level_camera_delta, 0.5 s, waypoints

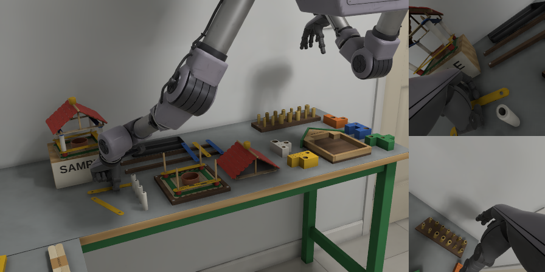R 394 311 1614, 0 100 0, -39 0 92, 96, tips 15 -12 123, 26 105 124, 5 106 125, -16 106 122, -40 102 103. L -312 629 1169, 0 100 0, 56 0 -83, 4, tips 15 -31 109, 22 -56 109, 5 -45 64, -12 -43 57, -27 -39 52. Base. Camera 628, -2 37 93, 100 5 0

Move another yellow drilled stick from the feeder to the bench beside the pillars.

R500500500 L500500500500500500501t500501500i500499500m500500500r500500500l500500500 B500500500
